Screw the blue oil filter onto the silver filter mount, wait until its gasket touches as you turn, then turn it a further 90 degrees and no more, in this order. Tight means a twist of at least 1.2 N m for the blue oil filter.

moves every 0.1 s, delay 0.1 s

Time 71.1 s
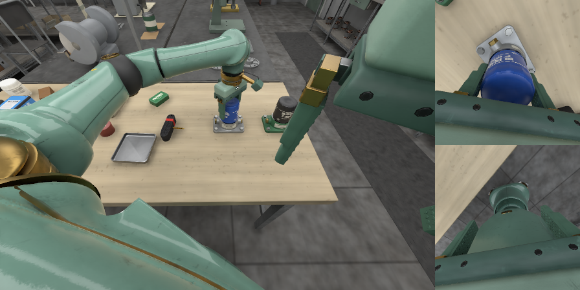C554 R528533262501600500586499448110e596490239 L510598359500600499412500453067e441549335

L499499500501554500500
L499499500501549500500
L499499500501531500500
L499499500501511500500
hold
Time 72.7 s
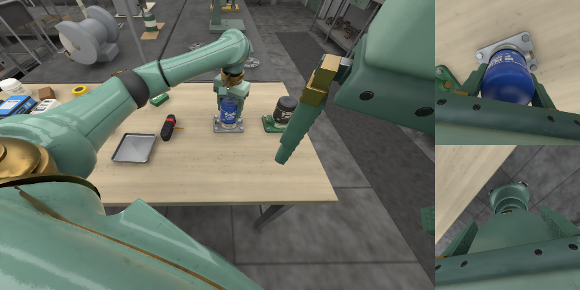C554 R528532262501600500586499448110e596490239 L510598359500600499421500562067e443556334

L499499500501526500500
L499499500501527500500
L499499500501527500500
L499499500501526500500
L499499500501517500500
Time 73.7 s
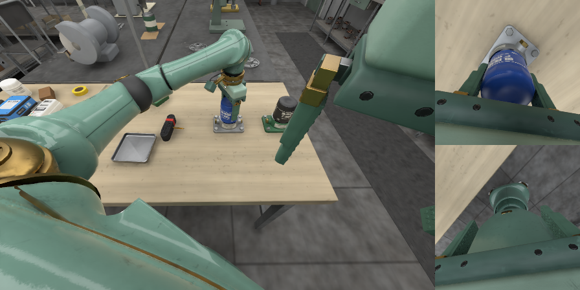C553 R528533262501600500586499448110e596490239 L510598359499600500458500591082e444558333

hold
hold
L500500499500489500500
L500500499500466499500
L500499499500450499500
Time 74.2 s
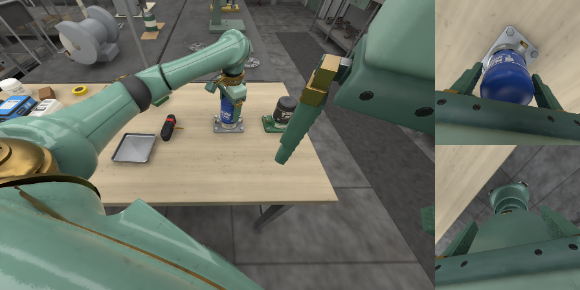C554 R528533262501600500586499448110e596490239 L510598359500600500433500574083e444557333

L500499499500445500500
L500499500500445500500e498491502
L500499500500445500500
L499499500500444499500
L499499500500445499500
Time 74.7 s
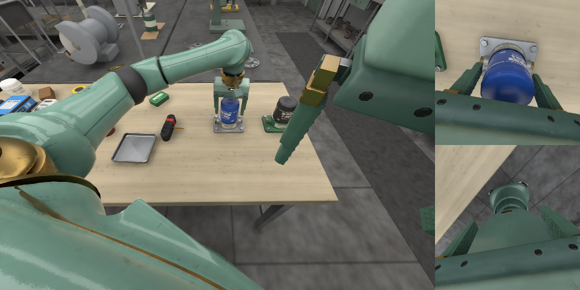C554 R528533262501600500586499448110e596490239 L510598359500600500401500490083e442552335

L500499499500445500500
L500499499500445500500
L500499500500445499500
L500499500500445499500
L501500499498457497500
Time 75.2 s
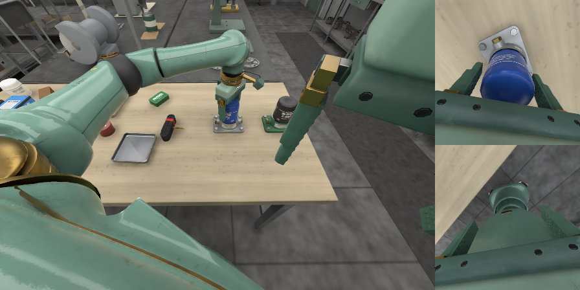C554 R528533262501600500586499448110e596490239 L510598359501600500466501406083e441546336

L502501498496479491500
L503501498496495485500
L504501499496501482500
L505501499495501481500
L505501499495501481500
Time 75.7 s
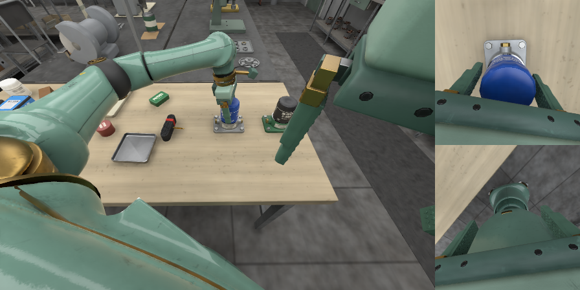C554 R528533262501600500586499448110e596490239 L512599359526596493476500403083e431551334

L505501498496500481500
L505501498496500480500
L505500498495500482500
L503500499496500484500
L504501499497500489500
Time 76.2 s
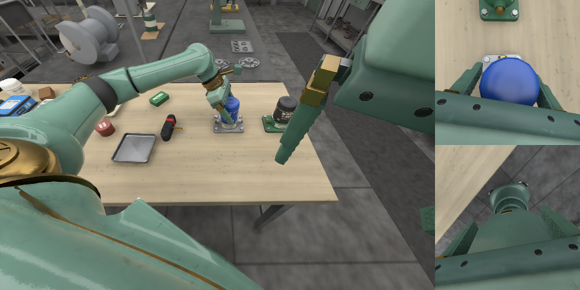C554 R528533262501600500586499448110e596490239 L515600358558580486476500403083e421558329

L504504498499500495500
L506506498
L506507498
L504506498
L504506498499501500460
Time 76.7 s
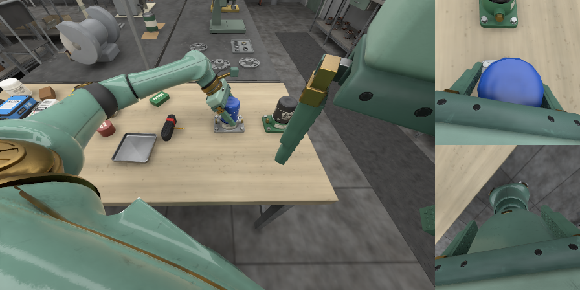C553 R528533262501600500586499448110e597490239 L517601358560579486476501403081e422561329

L503506498499501500460
L503506498500500500460
L504506499500500500490
L504506499500500500490
L504506499500500500490
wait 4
L505508496500507500500
L505509494500514500500
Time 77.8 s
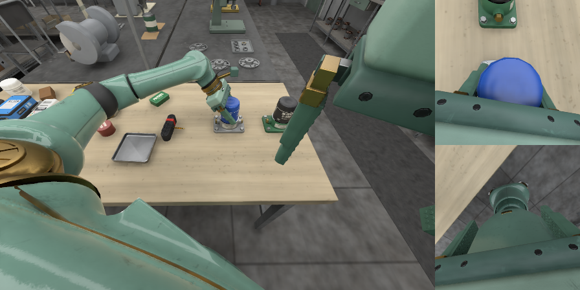C553 R528533262501600500586499448110e597490239 L517601358560579485475500403068e422561329

L505509492500520500500
L504510491500522500500
L503509491500523501500
L503509491500524501500
L502509490501524501500
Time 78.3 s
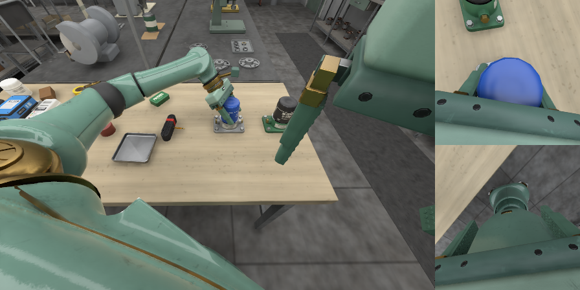C553 R528533262501600500586499448110e597490239 L516601356553578468449500414068e429561331

L501509490501524501500
L501509490501524501500
L500509490501524501500
L501509491501518501500
L502509492501512501500
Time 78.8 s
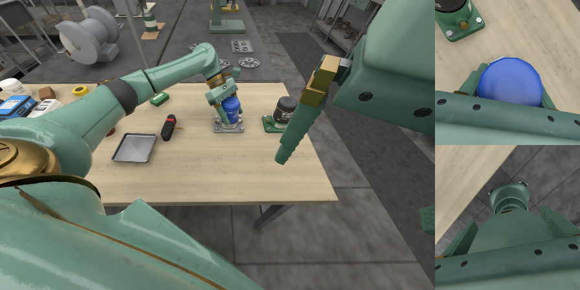C553 R528533262501600500586499448110e596490239 L515601355544578456429500429068e436560332

hold
hold
L503509493502508501531
hold
hold
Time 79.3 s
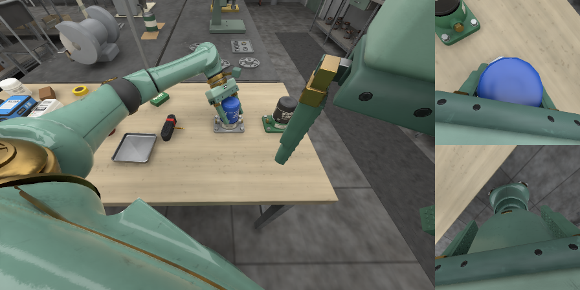C553 R528533262501600500586499448110e597490239 L515601354542578454426500433099e437560332

L503509493
L503507494
L499498500
L493486507
L486469516
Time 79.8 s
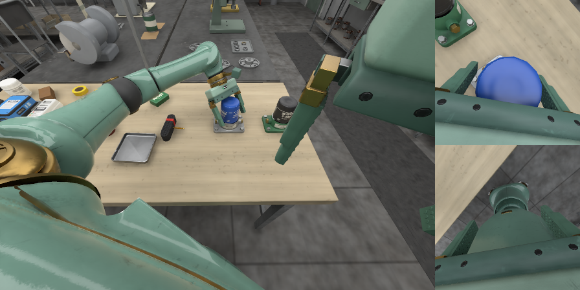C554 R528532262501600500586499448110e596490239 L513599355540579453423500436099e437558333

L480458522
L482453519
L488451514
L494457506
L498465501
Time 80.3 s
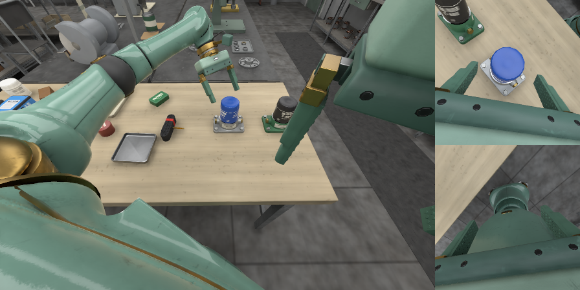C554 R528533262501600500586499448110e596490239 L506575364540579453423500436099e437544336

L499481499
hold
hold
hold
hold
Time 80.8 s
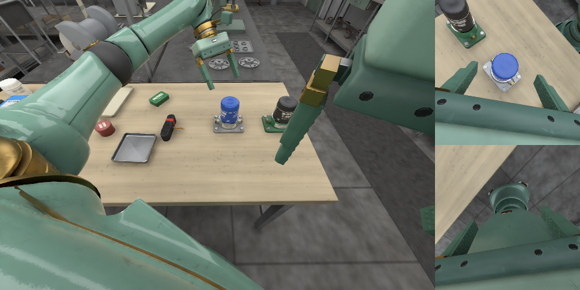C554 R528533262501600500586499448110e596490239 L505571364539579453423500436099e437541336

hold
L500500500
hold
hold
hold
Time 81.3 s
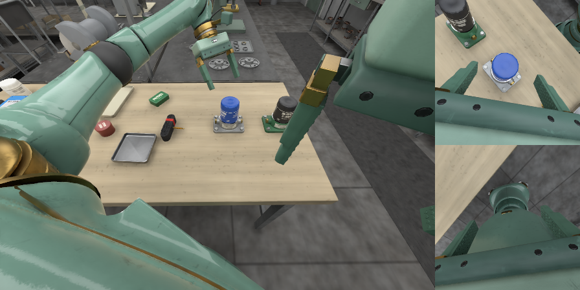C554 R528533262501600500586499448110e596490239 L505571364539579453423500436099e438541336

hold
hold
hold
hold
hold
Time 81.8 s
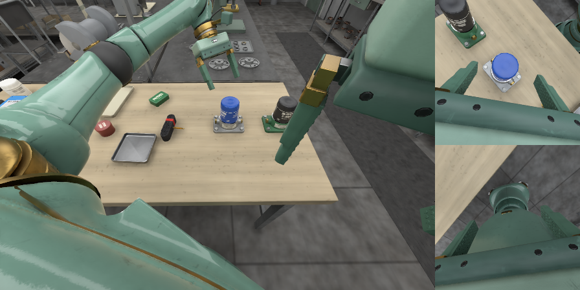C554 R528533262501600500586499448110e596490239 L505571364539579453423500436099e438541336

hold
hold
hold
hold
hold
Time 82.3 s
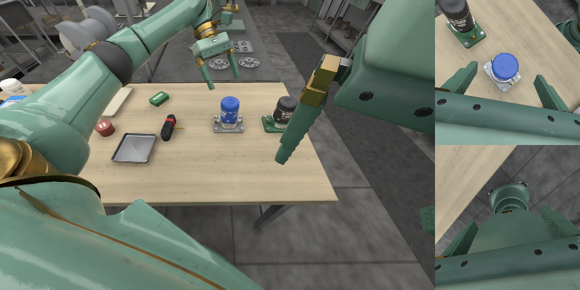C554 R528533262501600500586499448110e596490239 L505571364539579453423500436099e438541336

done
